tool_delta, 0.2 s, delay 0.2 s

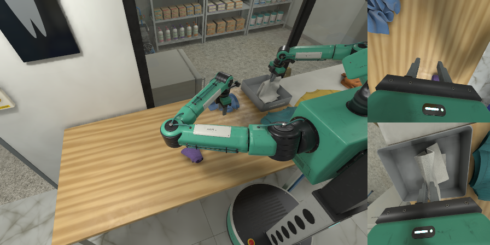R 603 822 1139, -2 100 8, 30 8 -95, 7. L 200 769 785, 9 100 2, 30 -1 -95, 46. Base. Camera 990, -2 74 67, 100 2 0

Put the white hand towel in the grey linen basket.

R500476519498500500498 L500500500 B500500500
